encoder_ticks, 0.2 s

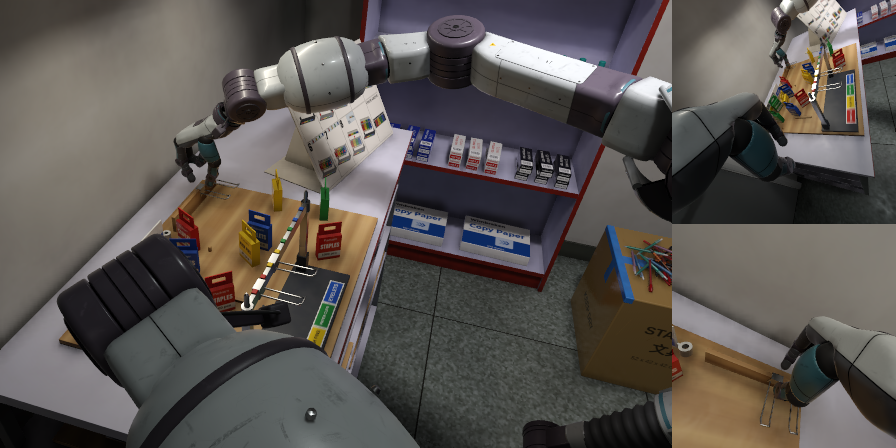R joints 121 33 -109 62 73 -48 48, 1009 -279 77, -1 0 -100, 99 -13 -1, 14, tips 21 34 153, 23 82 155, 9 54 93. L joints 134 70 -100 103 111 -59 -26, 711 332 252, 0 0 -100, -57 82 0, 11, tips 21 -36 153, 23 -81 155, 9 -54 93. Torso joints 420. Base. Camera 482 660 756, 16 -78 -60, -96 -26 8
3422,2427,812,2749,2878,1506,2592,14,21,34,153,23,82,155,9,54,93,3573,2839,907,3215,3316,1378,1750,11,21,-36,153,23,-81,155,9,-54,93,420,0,0,2048

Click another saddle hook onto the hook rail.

3406,2423,816,2740,2874,1516,2593,7,21,39,153,23,77,155,9,55,93,3573,2839,907,3214,3317,1378,1750,12,22,-35,153,23,-81,155,9,-54,93,420,0,0,2048
